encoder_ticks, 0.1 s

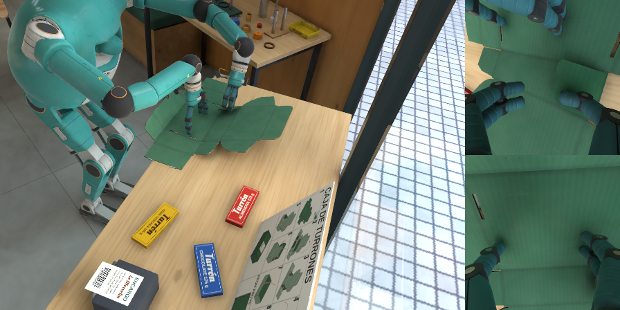R joints 96 41 -67 96 72 -89 -14, 520 -42 19, 11 1 -99, 2 100 1, 111, tips 0 -65 146, 12 64 147, -12 63 146. L joints 99 43 -66 66 103 -70 -46, 622 30 57, -1 -47 -88, -6 88 -47, 45, tips 0 31 129, 12 -31 131, -12 -31 131. Torso joints 395. Base. Camera 932 -1085 959, -17 69 -70, 94 33 10
3136,2510,1289,3139,2872,1030,1884,111,0,-65,146,12,64,147,-12,63,146,3176,2533,1299,2800,3220,1247,1522,45,0,31,129,12,-31,131,-12,-31,131,395,0,0,2048

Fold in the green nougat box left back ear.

3129,2501,1274,3132,2862,1031,1886,96,0,-60,146,12,56,148,-12,63,147,3147,2632,1323,2929,3213,1274,1459,45,0,31,129,12,-32,131,-12,-32,131,395,0,0,2048
